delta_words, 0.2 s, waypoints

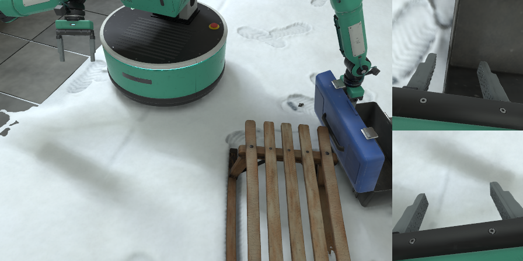R -398 675 913, 0 81 -58, -100 -3 -5, 90. L 612 924 943, 15 99 -3, 11 -5 -99, 60. Camera 1076, 0 75 66, 100 -1 0

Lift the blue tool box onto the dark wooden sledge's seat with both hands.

R right 0 L right 5 away 7 tipaway 0
